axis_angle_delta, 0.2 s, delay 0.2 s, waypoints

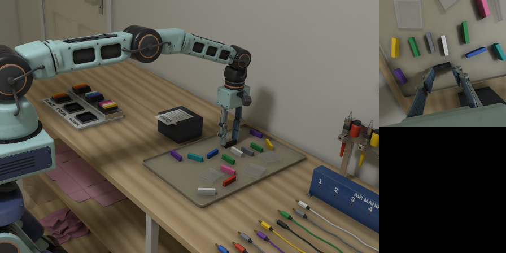R 733 -14 798, 0 -1 -100, -100 -9 0, 49. Base. Camera -224 -1047 1533, 54 71 -45, 81 -58 6

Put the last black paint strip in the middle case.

position: 0.0 0.0 1.5; rotation: 0.41 -0.69 0.59 0.1; gripper: 4.4
base: 0.0 0.0 0.0
